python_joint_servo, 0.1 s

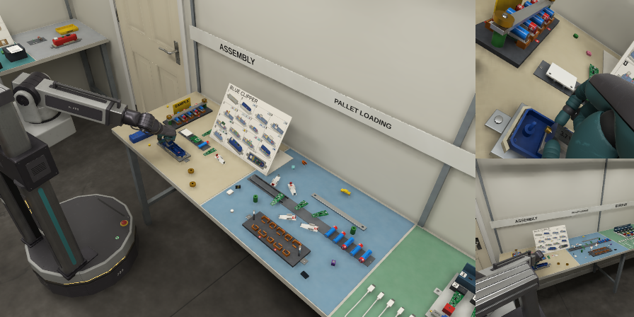R joints 61 75 36 38 -58 -61, 411 -418 850, 4 14 -99, 97 -23 1, 2, tips 17 31 104, 18 65 105, 7 32 70, -8 29 64, -17 31 57. Torso joints 682. Base. Camera -644 -1646 2065, 61 45 -65, 59 -81 -1
arm.servo_j([1.062, 1.300, 0.036, 0.669, -1.020, -1.057])
arm.gripper.move(0.002)
arm.move_thumb(0.017, 0.031, 0.104)
arm.move_index(0.018, 0.065, 0.105)
arm.move_middle(0.007, 0.032, 0.070)
arm.move_ring(-0.008, 0.029, 0.064)
arm.move_little(-0.017, 0.031, 0.057)
torso.move(0.682)
base.move(0.000, 0.000, 0.000)

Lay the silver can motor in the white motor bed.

arm.servo_j([1.062, 1.290, 0.038, 0.672, -1.012, -1.065])
arm.gripper.move(0.000)
arm.move_thumb(0.018, 0.039, 0.099)
arm.move_index(0.019, 0.057, 0.102)
arm.move_ring(-0.008, 0.029, 0.063)
arm.move_little(-0.017, 0.031, 0.058)
